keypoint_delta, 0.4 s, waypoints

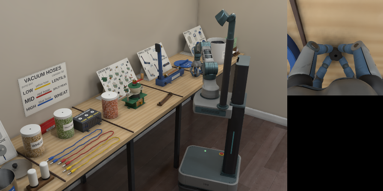R 515 1258 2964, 0 100 0, -99 0 -14, 30, tips 0 -22 157, 24 0 157, 0 27 157, -26 0 157. Base. Camera 1280, -1 45 89, 100 1 0

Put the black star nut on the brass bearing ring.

R500467498484500499513500503t500512495i482500491m500482492r517500492 B500500500
